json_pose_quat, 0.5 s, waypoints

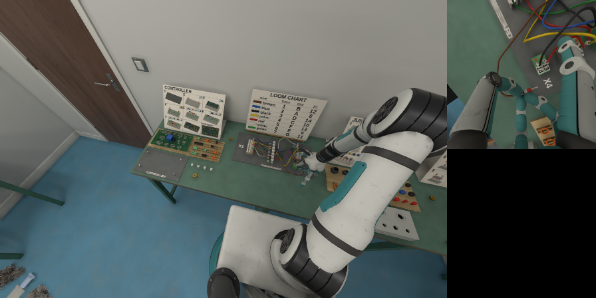R 514 -129 941, 2 15 -99, 17 -98 -14, 5, tips 0 -11 132, 93 -30 143, 8 10 132, -5 6 132, -94 -30 143. Base. Camera 11 203 1760, 53 14 -83, 25 -97 0
{"arm": {"position": [0.514, -0.129, 0.941], "rotation": [0.074, -0.994, -0.082, -0.017], "gripper": 0.005, "thumb": [0.000, -0.011, 0.132], "index": [0.093, -0.030, 0.143], "middle": [0.008, 0.010, 0.132], "ring": [-0.005, 0.006, 0.132], "little": [-0.094, -0.030, 0.143]}, "base": [0.000, 0.000, 0.000]}

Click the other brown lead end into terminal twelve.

{"arm": {"position": [0.515, -0.127, 0.940], "rotation": [0.081, -0.991, -0.103, -0.008], "gripper": 0.000, "thumb": [0.000, -0.010, 0.131], "index": [0.094, -0.031, 0.143], "middle": [0.006, 0.008, 0.131], "ring": [-0.003, 0.005, 0.130]}}
